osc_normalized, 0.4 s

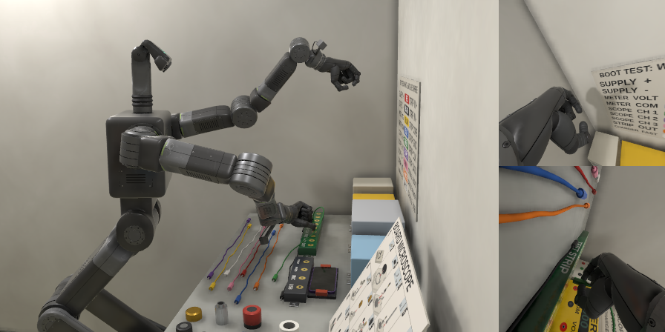R 571 -13 801, 91 -4 -41, 6 100 4, 0, tips 18 37 105, 19 58 107, 6 45 62, -10 43 56, -22 42 50. L 717 58 1255, 39 -16 -91, -88 -34 -32, 8, tips 17 -30 106, 18 -64 108, 7 -44 75, -10 -40 66, -21 -39 60. Base. Camera 246 -1486 1339, 7 98 -21, 100 -8 -5

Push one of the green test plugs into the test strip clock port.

[0.000, -0.007, -0.057, 0.000, 0.000, 0.000, 1.00, 0.000, 0.000, 0.000, -0.001, -0.006, -0.006, 0.000, 0.000, 0.000, 0.000, 0.000, 0.000, 0.000, 0.000, 0.000, -0.002, 0.001, 0.001, 0.000, 0.000, 0.000, 0.83, 0.000, 0.000, 0.000, 0.000, 0.000, 0.000, 0.000, 0.000, 0.000, 0.000, 0.000, 0.000, 0.000, 0.000, 0.000, 0.000, 0.000, 0.000]
